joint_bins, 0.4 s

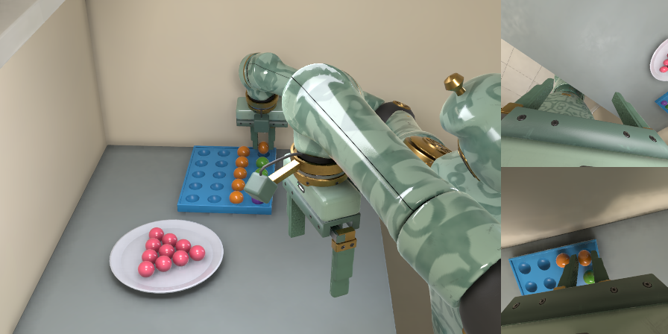R joints -42 57 84 98 115 -141 138, 217 -718 47, -11 -24 -96, -90 43 0, 24. L joints 149 1 -86 83 -92 121 -135, 407 -66 282, 0 0 -100, 0 -100 0, 110. Torso joints 152. Base. Camera 704 503 813, -30 -79 -53, -93 36 -1

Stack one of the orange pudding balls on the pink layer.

88 149 157 154 171 120 163 53 128 128 128 128 128 128 128 255 128 128 128 128
